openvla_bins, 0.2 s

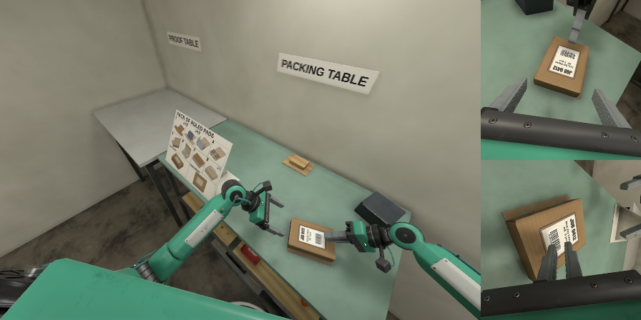R 317 276 609, -72 30 63, -61 -70 -37, 12. L 145 210 614, 81 51 30, -16 68 -72, 100. Base. Camera 1592, 0 -72 -69

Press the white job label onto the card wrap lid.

113 119 127 128 128 128 29 128 128 128 128 128 128 232 128 128 128
